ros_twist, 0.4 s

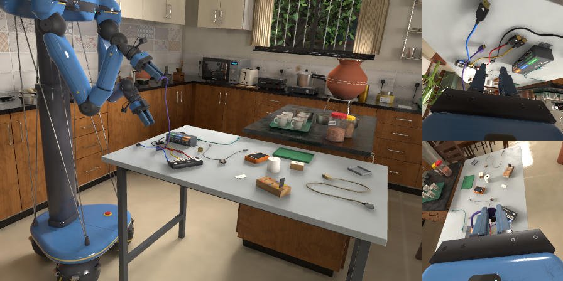R 528 -121 391, 81 7 -59, -2 -99 -15, 19. L 408 44 126, 63 -12 -77, 18 98 0, 31. Base. Camera 1100 -1439 556, -23 93 -30, 96 26 6

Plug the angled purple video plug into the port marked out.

right_twist: {linear: {x: 0.120, y: 0.068, z: 0.213}, angular: {x: 0.06, y: -0.24, z: -0.01}}
right_gripper: {position: 0.000}
left_twist: {linear: {x: 0.000, y: 0.000, z: 0.000}, angular: {x: 0.00, y: 0.00, z: 0.00}}
left_gripper: {position: 0.031}
cmd_vel: {linear: {x: 0.000, y: 0.000}, angular: {z: 0.000}}
